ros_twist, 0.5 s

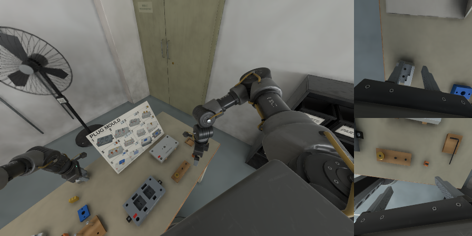R 380 -300 148, 0 0 -100, 72 -69 0, 110. L 612 328 36, 4 -13 -99, -97 -24 0, 46. Base. Camera 124 -37 770, 65 -33 -69, -45 -89 0

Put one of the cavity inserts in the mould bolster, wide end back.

right_twist: {linear: {x: 0.000, y: 0.000, z: 0.000}, angular: {x: 0.00, y: 0.00, z: 0.00}}
right_gripper: {position: 0.110}
left_twist: {linear: {x: 0.000, y: 0.001, z: 0.006}, angular: {x: 0.00, y: 0.00, z: 0.00}}
left_gripper: {position: 0.060}
cmd_vel: {linear: {x: 0.000, y: 0.000}, angular: {z: 0.000}}
